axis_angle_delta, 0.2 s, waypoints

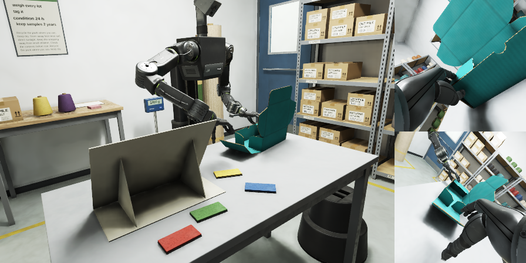R 378 -344 924, 6 24 -97, 22 95 24, 81, tips 14 -10 103, 17 89 104, 3 87 106, -11 84 103, -25 82 89. L 351 110 853, 52 1 -86, -86 -1 -52, 45, tips 15 -44 100, 14 -100 99, 5 -105 101, -9 -98 99, -28 -96 80. Base. Camera 959 -1264 1281, -59 75 -29, 80 60 -5

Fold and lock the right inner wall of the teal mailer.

right position: 0.0 0.0 0.0; thumb: 0.0 -0.1 0.0; index: 0.0 -0.1 0.0; middle: 0.0 0.3 -0.1; ring: 0.0 0.7 -0.1; little: 0.1 0.6 -0.3
left position: 0.0 0.0 -0.4; rotation: -0.18 0.98 -0.01 1.0; gripper: 3.1; thumb: 0.2 -0.5 -0.2; index: -0.2 0.2 0.1; middle: 0.0 0.8 0.3; ring: 0.2 0.3 0.1; little: 0.0 0.0 -0.1
base: 0.0 0.0 0.0
